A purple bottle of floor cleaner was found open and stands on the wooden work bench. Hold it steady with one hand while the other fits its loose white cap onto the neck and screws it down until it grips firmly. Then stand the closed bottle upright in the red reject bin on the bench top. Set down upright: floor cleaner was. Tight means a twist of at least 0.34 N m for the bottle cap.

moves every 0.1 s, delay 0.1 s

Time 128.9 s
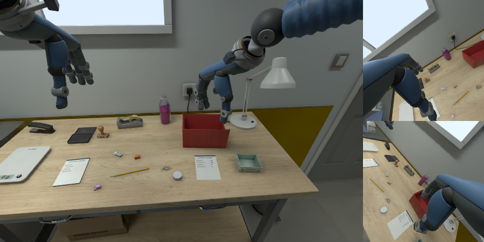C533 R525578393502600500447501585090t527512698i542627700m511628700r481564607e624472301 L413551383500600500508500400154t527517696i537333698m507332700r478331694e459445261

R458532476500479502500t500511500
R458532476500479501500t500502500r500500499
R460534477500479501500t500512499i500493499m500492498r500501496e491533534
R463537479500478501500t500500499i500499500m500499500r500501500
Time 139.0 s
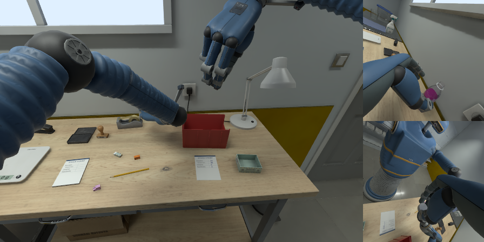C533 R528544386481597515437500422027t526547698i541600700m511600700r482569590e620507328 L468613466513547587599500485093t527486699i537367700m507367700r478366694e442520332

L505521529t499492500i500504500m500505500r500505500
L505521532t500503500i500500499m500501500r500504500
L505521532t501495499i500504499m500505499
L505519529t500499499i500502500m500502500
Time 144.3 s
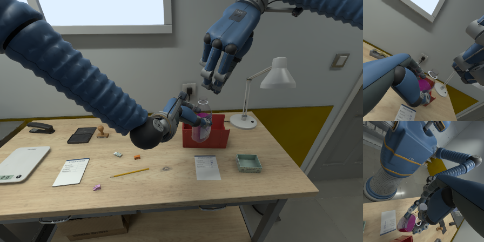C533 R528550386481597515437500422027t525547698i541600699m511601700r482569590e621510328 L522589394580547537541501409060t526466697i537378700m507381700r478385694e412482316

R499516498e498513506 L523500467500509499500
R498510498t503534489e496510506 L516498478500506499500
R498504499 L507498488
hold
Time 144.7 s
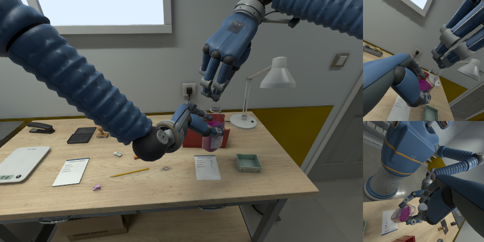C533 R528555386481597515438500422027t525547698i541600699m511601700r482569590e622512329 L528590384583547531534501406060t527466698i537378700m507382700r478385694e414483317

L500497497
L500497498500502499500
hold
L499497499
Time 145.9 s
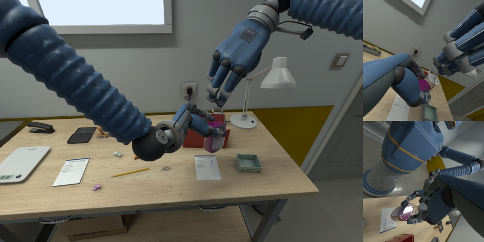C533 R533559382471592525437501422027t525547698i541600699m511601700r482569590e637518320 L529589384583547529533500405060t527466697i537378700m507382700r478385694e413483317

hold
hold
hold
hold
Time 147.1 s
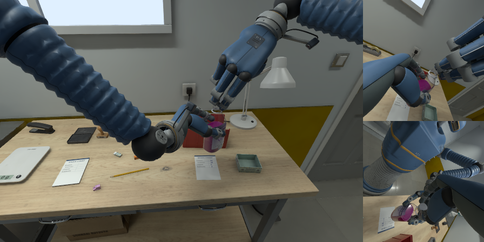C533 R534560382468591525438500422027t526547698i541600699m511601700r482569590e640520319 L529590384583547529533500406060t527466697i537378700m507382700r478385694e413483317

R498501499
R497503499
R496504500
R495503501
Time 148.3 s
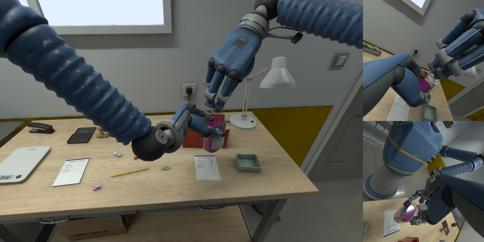C533 R530563384484598511438499421027t526547698i541600699m511601700r482569590e624515328 L529590384583547529533500406060t527466697i537378700m507382700r478385694e413483317

R494503502489501483500e447494525
R497503500493500487500 L500497498
R498500499497500493500
hold
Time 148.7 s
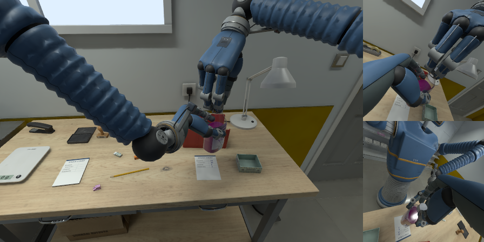C533 R530565384499600500438499422027t526547698i541600699m511601700r482569590e613513334 L529590384583547529533500406061t526466698i537378700m507382700r478385694e414483316

hold
R499499498
R498499498500502500500
R498500498500517500500 L498497499
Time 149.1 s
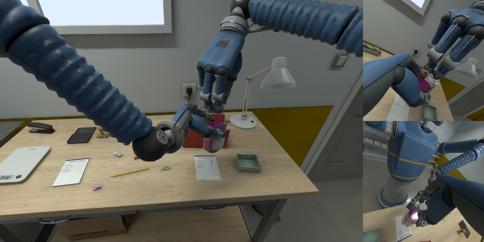C533 R530565384500600500437500422027t526547698i541600699m511601700r482569590e611513334 L529590384583547529533500406062t526467698i537377700m507381700r478385694e413483317

R499500498500538500500
R500500498501554500500e558498468
R501500497501560501500
R500500497501557502500
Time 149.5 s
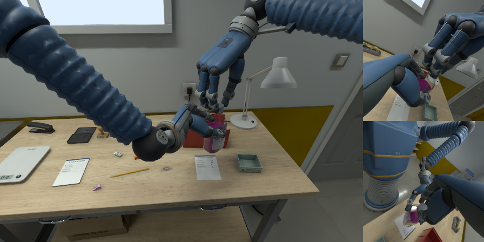C533 R530565384503600500410502457027t526547698i541600699m511601700r482569590e623511327 L529590384584547529533500405062t526467698i537377700m507381700r478385694e414483317

R499499498501552503500
R498499499502547503500e534488466
R498500499502543502500
R499500499501540502500
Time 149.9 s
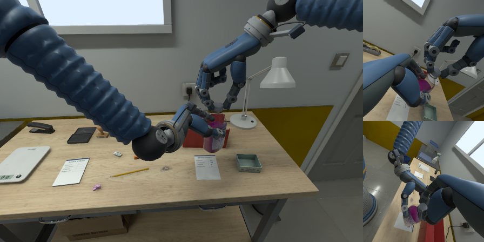C533 R530565385502600499402502521027t526547698i541600699m511600700r482569590e639505313 L529590384584547529533500405062t526467698i537377700m507381700r478385694e413483317

R499500498501538502500
R499500498501537501500e502474480
R499500498502536500500
R499500498501536500500
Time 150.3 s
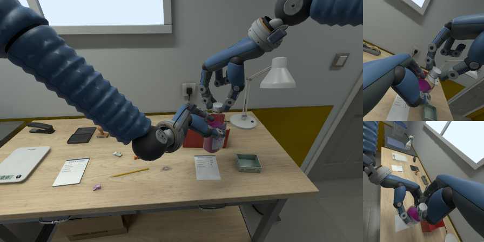C533 R530565385500600499427500568027t526547698i541600699m511600700r482569590e643493301 L529590384584547529532500405062t526467698i537377700m507381700r478385694e413483317

R498500498501536500500e480464491 Lt506468493m501515495
R498500498501536499500
R498500498501537499500
R499500499501538499500e459463502
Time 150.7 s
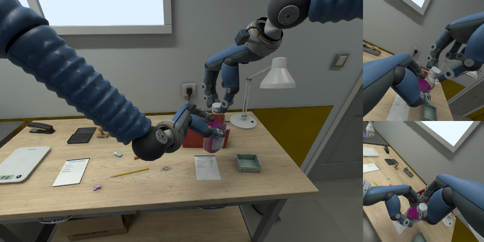C533 R530565385499600500458500591027t526547698i541600699m511601700r482569590e638483298 L529590384584547529533500405062t526467698i537377700m507381700r478385694e413483317

R499500499500541499500
R499500499500544498500
R499500499500549498500e427463512
R499500499500554498500
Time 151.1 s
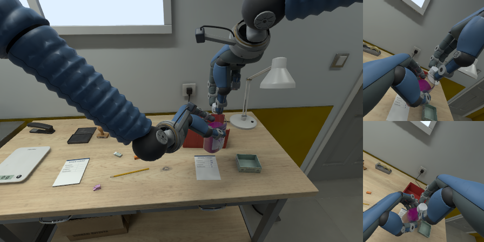C533 R530566385498600500509500600027t526547698i541600699m511600700r482569590e623469297 L529590384583547529533500405062t527467698i537377700m507381700r478385694e413483317

R498501498500559498500e410476520
R498501499500561498500
R499501499499562498500e410498527
R499501499499562498500e417509530
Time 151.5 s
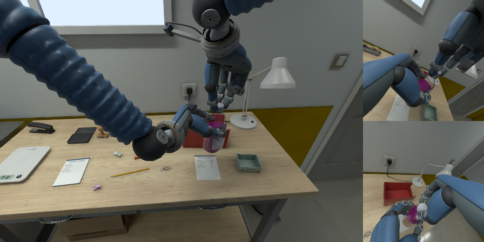C533 R530566385498600501573501569027t526547698i541600699m511600700r482569590e596458301 L529590384583547529533500406062t527467698i537377700m507381700r478385694e414483317

R499500498499562498500
R499501498499562498500e436526534
R499500498499561499500
R499501498499561499500e461538537
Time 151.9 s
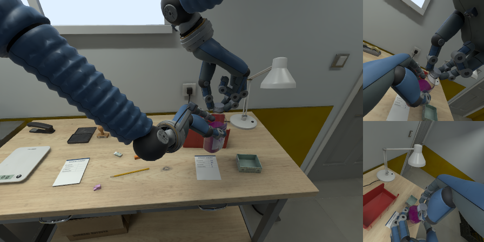C533 R531565385499600501600501498027t526547698i541600699m511600700r482569590e571460309 L529590384583547529533500406062t527467698i537377700m507381700r478385694e414483317

R499501498499551499500
R499501497499531500500
R500500497500512500500
hold
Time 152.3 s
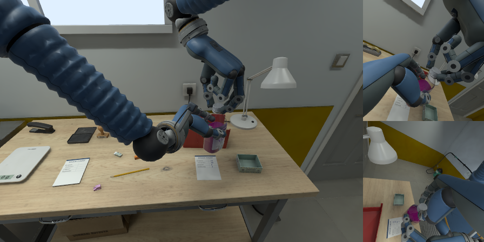C533 R530566385500600500583500445027t526547698i541600699m511600700r482569590e560470317 L529590384583547529533500406062t526467698i537377700m507381700r478385694e414483316

R500499497
hold
Rt502519495i498490497m500490496
Rt500502500i500499500m500499500
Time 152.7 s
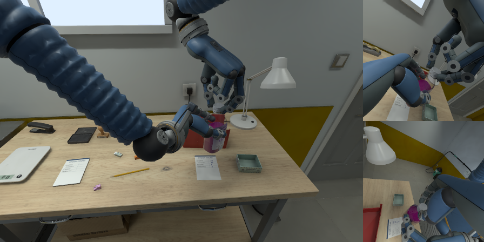C533 R531566385500600501583500445027t526547698i541600699m511601700r482569590e560470318 L529590384583547529533500406062t527467698i537377700m507381700r478385694e414483317

Rt500499500i500501500m500501500
Rt500498500i500503500m500503500
Rt500498500i500504500m500504500
Rt500495500i500507500m500508500r500499503
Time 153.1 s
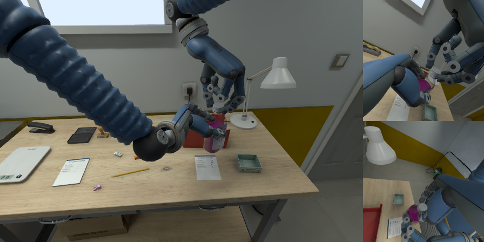C533 R531566385500600501583500445033t526544698i542602700m511603700r482569590e560470317 L529590384583547529533500406062t527467698i537377700m507381700r478385694e414483317

R499499498r500498508
Rt501497500m500503500r500498508
Rt501500500r500499509
Rr500498508
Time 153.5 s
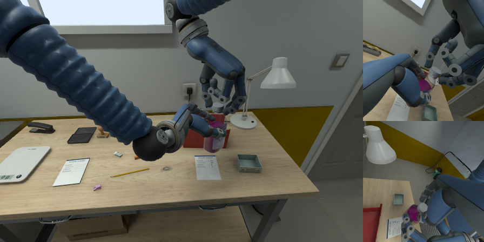C533 R531566385500600500583500445043t526540698i542608700m511609700r482566599e560470318 L529590384583547529533500406062t528467698i537377700m507381700r478385694e414483317

R499498498500491500500t500501500r500498507e491500498
R499498498500472500500e488484483
R499498498500454500500 Lt503468493
R500497497500444500500
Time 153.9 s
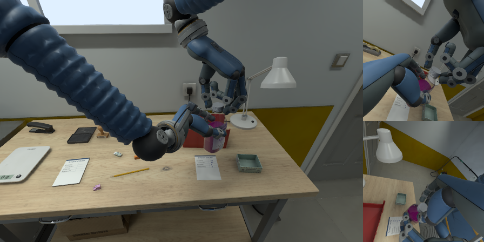C533 R530567385500600500592500461042t526540698i542608700m511609700r482564606e559467314 L529590384583547529533500406062t528467698i537377700m507381700r478385694e414483316

R500497497500442499500e531476475
R500498498501442499500
R500499499501442500500e554487481 L500498500500499500500
R500499498500442500500
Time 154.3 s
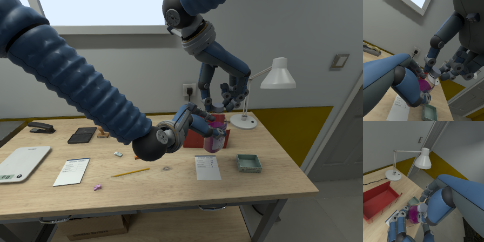C533 R531567385500600500592500540042t526540698i542608700m511609700r482564606e573454301 L529590384584547529533500406062t527467698i537377700m507381700r478385694e414483317

R500498497500443500500e573501487 L500498499
R500497497500443501500
R499498498500443501500e586520494
R499498498500444501500
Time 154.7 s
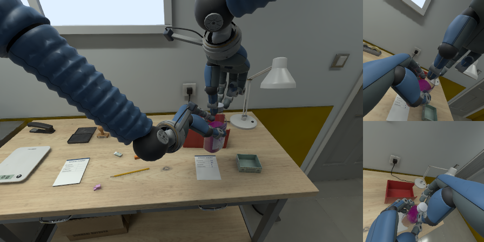C533 R530566385501600499550500586042t526540698i542608700m511609700r482564606e592454296 L529590384583547530533500406062t527467698i537377700m507381700r478385694e414483317

R499499498500447501500e582539501
R499499498500452502500
R499499498500457502500 L498497499
R499498499501466502500
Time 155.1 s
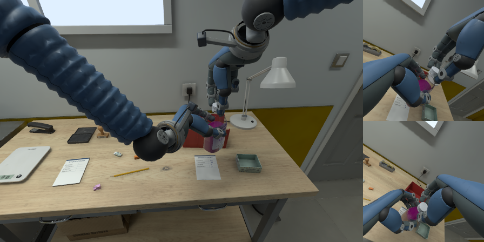C533 R530567385502600499488501599042t526540698i542608700m511609700r482564606e620464294 L529590384583547530533500406062t527467698i537377700m507381700r478385694e414483317

R499497499501480502500
hold
hold
hold
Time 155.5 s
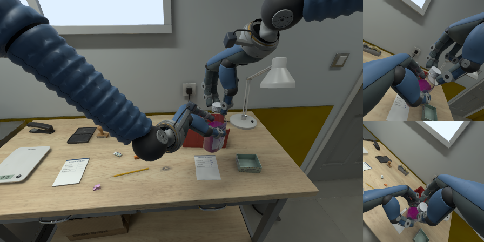C533 R530566385500600500464500593042t526540698i542608700m511609700r482564606e631473294 L529589384583547530533500406062t527467698i537377700m507381700r478385694e413483317

hold
hold
hold
R498499499
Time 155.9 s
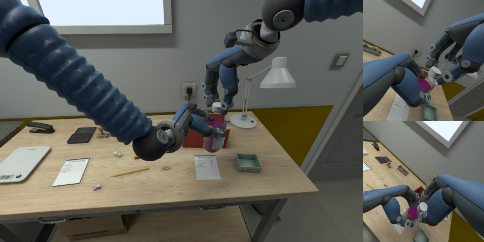C533 R530566385500600500464500593042t526540698i542608700m511609700r482564606e632473294 L529589384583547530533500406062t527467698i537377700m507381700r478385694e413483317

R497499499
hold
hold
hold
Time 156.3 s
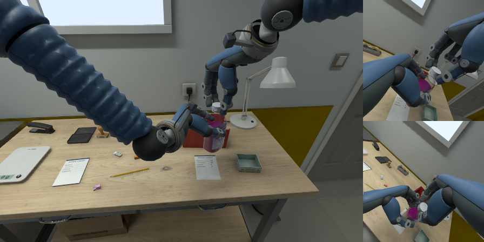C533 R530567385500600500464500593042t526540698i542608700m511609700r482564606e631473294 L529589384583547530533500406062t527467698i537377700m507381700r478385694e413483317

Lt502468493
Rt500504500i500497500m500496500
Rt500513500i500489500m500487500
Rt500513500i500488500
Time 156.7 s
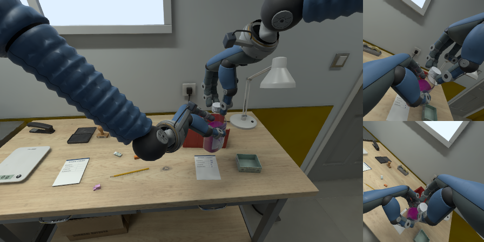C533 R530567385500600500464500593038t526542698i542607700m511607700r482564606e631473294 L529589384583547530533500406062t526467698i537377700m507381700r478385694e413483317

Rt500502499i500501500m500500499
Rt501513495i499500498m499497496r500501497
Rt503526491i498494496m499491494r500500495
R499499499500501500500t503532490i498487496m499486494
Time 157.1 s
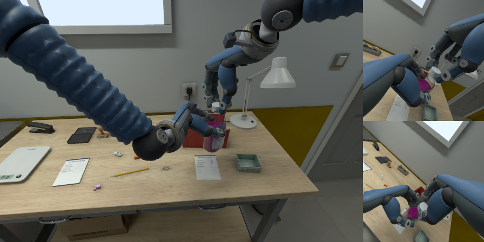C533 R530567385500600500464500593030t526547698i541603699m511603699r482565605e631473294 L529589384583547530534500406062t527467698i537377700m507381700r478385694e413483317

R499498499500512500500t503529490i498487496r500500495e486491505
R499498499500526500500t503530490i498485496m500484494r500500495
R498498499501536499500e451467503
R497498498501544499500r500501496
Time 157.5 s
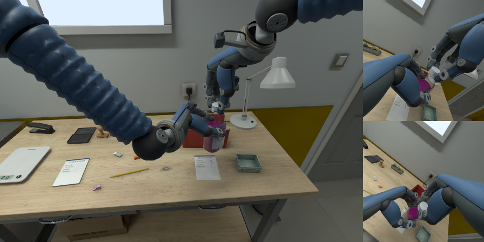C533 R530567385499600499482500598027t527549697i541602699m511602699r482565598e628470294 L529590384583547529533499406062t527467698i537377700m507381700r478385694e413483317

R497498499500550499500r500501496e423466509
R499497499500556499500
R499498500500559498500r500501496e407480518
R499498499500558498500
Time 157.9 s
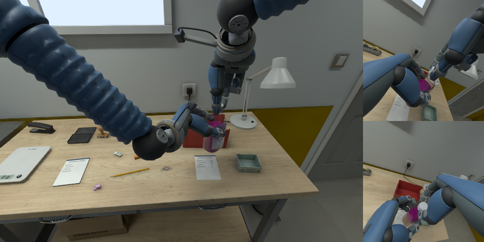C533 R530567385498600500543501590027t527549697i542602699m511602699r482566594e605457294 L529589384583547529533500406062t527467698i537377700m507381700r478385694e413483317

R498498499499554498500e421502524
R499498499499544498500t502530490r500502498
R499498498500533498500
R499498498500525499500e467511518
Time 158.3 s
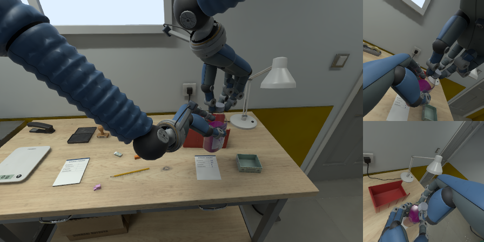C533 R530567385499600500588501547027t523549697i542601699m511603699r482568590e578454299 L529589384583547529533500406062t526467698i537377700m507381700r478385694e414483317

R499497498500521499500t508530490i498488496
R499497498500521500500
R500498498500521500500
R500498498500521500500t511530491m498482493e480515518 Lt506468493
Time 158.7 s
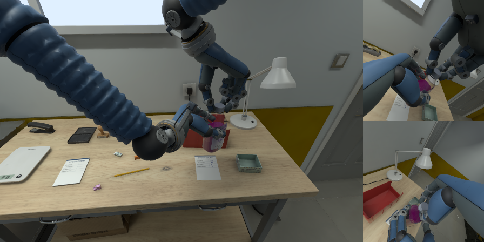C533 R530567385500600501598500522026t520549697i542599698m512604700r482568590e568456303 L529589384583547529532500405062t524467698i537378700m507381700r478385694e414483317

R500498499499521500500 Lr500505499
R499498499499519500500t513530491
R499497499500514500500
R499497498500510500500t515530491
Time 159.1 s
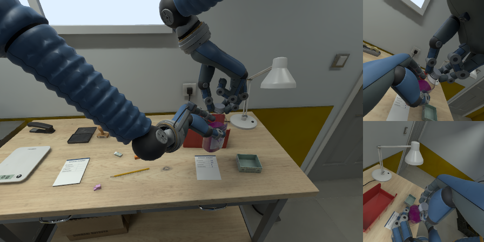C533 R530567385500600500600500498026t519550697i542599698m511604700r482568590e562459306 L529589384584547529532500405061t524467698i537379700m507381700r478386694e413483317

R500497497500508500500 Lt508468493i499517497r500503499
R500498498500499500500 L499497498500500500500
hold
Rt516530490m499481492
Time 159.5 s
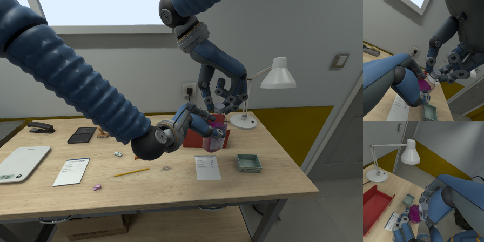C533 R530567385500600500600500495026t520550697i542599698m510604700r482568590e560460307 L529589384584547528531501405060t525466698i537379700m507381700r478386693e413483317

hold
hold
L500499499t505478496i500512498m500510497r500502500
Lt502493499i500503499m500503499r500501500
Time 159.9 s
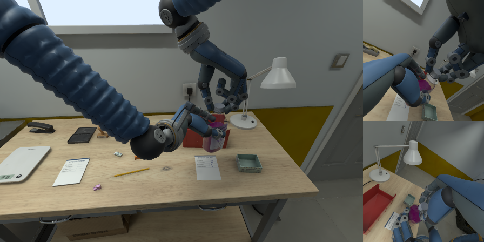C533 R530567385500600500600500497026t522550697i542600698m510604699r482568590e561459307 L529589384584547527530501405060t525466698i537379700m507381700r478386693e412483317

Lt500501500i500499500m500499500r500499500
Rt512530490i497487496m500483493 Lt500503500i500497500m500497500r500497500
Lt500504500i500495500m500496500r500497500
Rt503530490i497484495m500486494 Lt501505500i500495500m500495500r500495500
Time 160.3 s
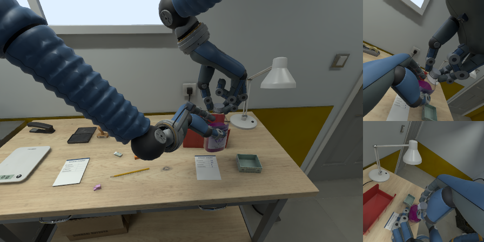C533 R530568385500600500600500496026t534549697i542602699m510600698r482568590e561459307 L529589384584547528531501405065t525469698i537378700m507379700r478383694e413483317

Rt499524493i498487496m500491496r499501499 Lt501512500i500491500m500491500r500485500
Rt497520494i498489497m500493497 Lt501510500i500495500r500487500
Lt501506500r500492500
Rt498521494r500500501
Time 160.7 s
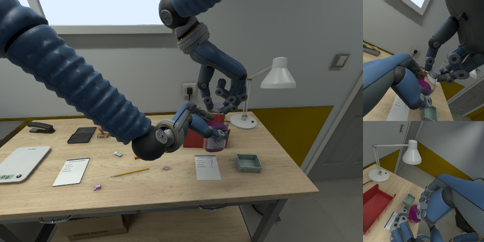C533 R530568385500600500600500496027t533548697i542602699m510600698r481569589e561459307 L529589384584547528532500405084t526480698i537370700m507370700r478370694e413483317

L498498498
L494497497
Rt499520494 L488496495
L477495491
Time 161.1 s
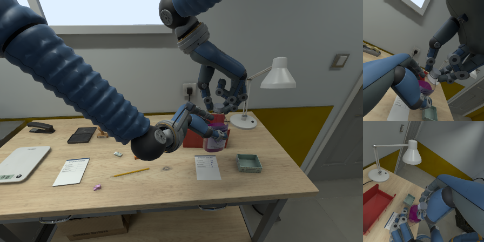C533 R530568385500600500600500496027t531549697i542602699m510601699r481569590e561459307 L528589383584547528532500405085t526480698i537370699m507370700r478370694e412483316

L466493487
Rt498520494 L455491483
R499497499 L451488482
R499496504500499500500 L452488482
